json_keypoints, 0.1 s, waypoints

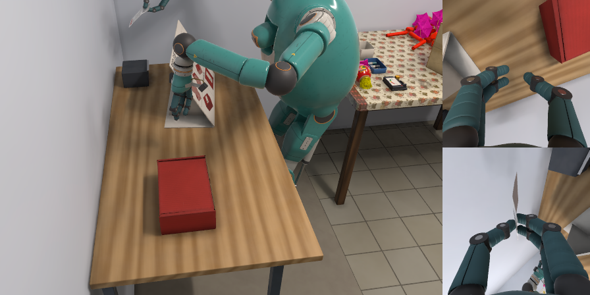R 594 -162 346, 74 42 -53, -60 4 -80, 0, tips 0 -8 145, 12 5 145, -12 6 146. L 512 348 171, 14 2 -99, 49 87 8, 24, tips 0 21 145, 12 -20 147, -12 -20 147. Base. Camera 535 1478 915, -11 -78 -62, -99 14 0
{"right": {"points": [506.0, -212.7, 409.3, 600.2, -162.3, 353.8, 588.2, -161.5, 337.8], "thumb": [0.0, -7.7, 144.5], "index": [11.5, 4.7, 144.9], "middle": [-11.5, 6.5, 145.9]}, "left": {"points": [495.9, 346.0, 289.4, 522.9, 367.1, 172.4, 501.4, 329.1, 168.8], "thumb": [0.0, 21.0, 145.4], "index": [11.5, -19.7, 146.7], "middle": [-11.5, -20.0, 146.8]}, "base": [0.0, 0.0, 0.000]}

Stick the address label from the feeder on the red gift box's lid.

{"right": {"points": [505.7, -212.0, 410.2, 599.9, -161.8, 354.4, 587.9, -161.0, 338.5], "thumb": [0.0, -0.8, 141.5], "index": [11.5, -0.4, 142.9], "middle": [-11.5, 1.9, 143.9]}, "left": {"points": [494.7, 347.1, 289.8, 521.9, 368.1, 172.6, 500.1, 329.2, 169.1], "thumb": [0.0, 21.5, 145.5], "index": [11.5, -20.3, 146.4], "middle": [-11.5, -20.6, 146.5]}, "base": [-0.6, 35.4, 0.000]}
